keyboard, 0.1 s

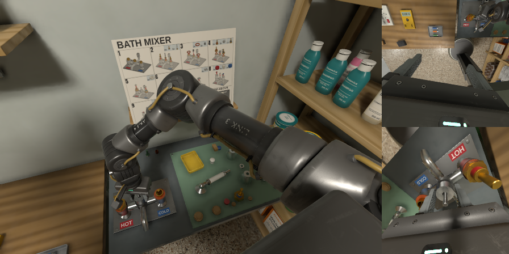R -198 665 309, 0 100 1, -100 0 7, 46. L -401 236 104, 0 100 0, 100 0 7, 110. Base. Head -27 43. Camera 767, 0 69 73, 100 0 0

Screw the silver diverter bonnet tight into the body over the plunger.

-
